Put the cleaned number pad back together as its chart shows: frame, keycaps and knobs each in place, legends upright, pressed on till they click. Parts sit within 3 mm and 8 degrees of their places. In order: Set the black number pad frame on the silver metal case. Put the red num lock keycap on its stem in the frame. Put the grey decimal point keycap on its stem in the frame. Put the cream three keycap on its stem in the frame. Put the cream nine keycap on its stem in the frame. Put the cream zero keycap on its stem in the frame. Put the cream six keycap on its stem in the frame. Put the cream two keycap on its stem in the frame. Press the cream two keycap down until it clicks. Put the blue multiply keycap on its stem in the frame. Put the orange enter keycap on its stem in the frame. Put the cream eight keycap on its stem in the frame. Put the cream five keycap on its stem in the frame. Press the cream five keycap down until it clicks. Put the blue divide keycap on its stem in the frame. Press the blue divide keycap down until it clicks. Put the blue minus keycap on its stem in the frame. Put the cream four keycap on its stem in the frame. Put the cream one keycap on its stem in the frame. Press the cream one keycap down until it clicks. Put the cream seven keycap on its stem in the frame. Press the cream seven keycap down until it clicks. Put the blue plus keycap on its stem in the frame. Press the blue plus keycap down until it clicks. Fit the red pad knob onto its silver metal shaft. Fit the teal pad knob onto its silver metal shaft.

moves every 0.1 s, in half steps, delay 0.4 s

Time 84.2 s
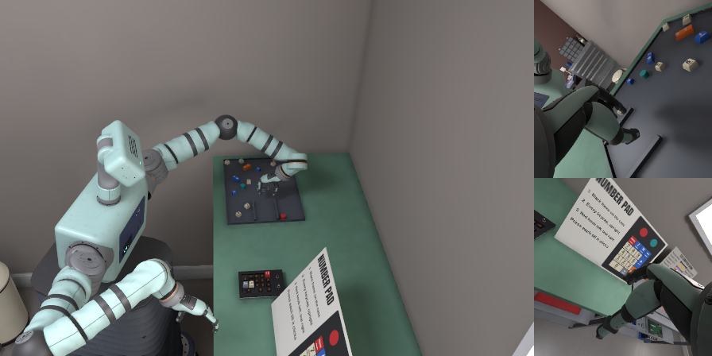C539 R460779435500600500598500480081t513490603i518589604m503590605e381744390 L505820614494600499599505486021t513484604i513437605m506464562e465749619

L507496578503578499500e464496541
L507496578503580499500e456498547
L509496578503580497500e447496549
L509496578501584496500
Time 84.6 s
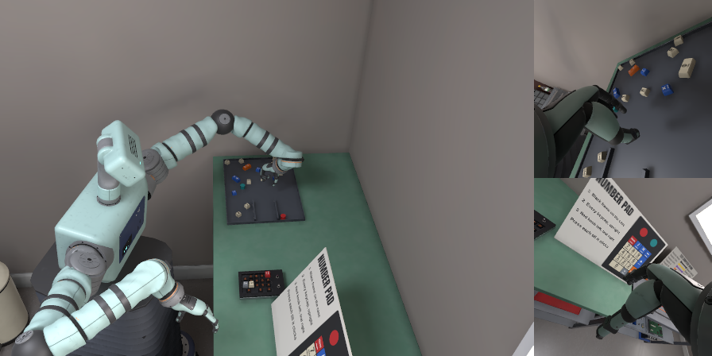C539 R460779435500600500598500480081t513490603i518589604m503590605e381744390 L507820631495600502578505437021t513484604i513437605m506464562e462745622

L507496578501586498500
L506496577501588496500
L506498575501588496500
L506498569501582496500
